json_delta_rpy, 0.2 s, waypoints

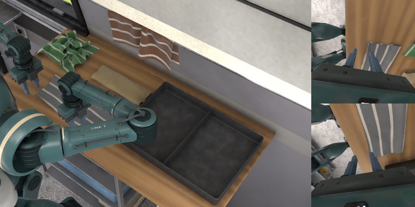R 297 -120 73, -3 -1 -100, 99 -10 -3, 36. L 316 142 71, -2 0 -100, 100 -9 -2, 37. Base. Camera -254 -878 1290, 50 38 -78, 60 -80 0

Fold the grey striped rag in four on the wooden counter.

{"right": {"position": {"x": 3.3, "y": 20.5, "z": 6.8}, "rotation": {"roll": 0.2, "pitch": -0.2, "yaw": -10.7}, "grip": 0.30}, "left": {"position": {"x": 15.4, "y": 0.8, "z": 3.7}, "rotation": {"roll": -0.3, "pitch": -0.4, "yaw": -9.8}, "grip": 0.31}, "base": {"forward": 0.0, "left": 0.3, "turn_left": 0.0}}
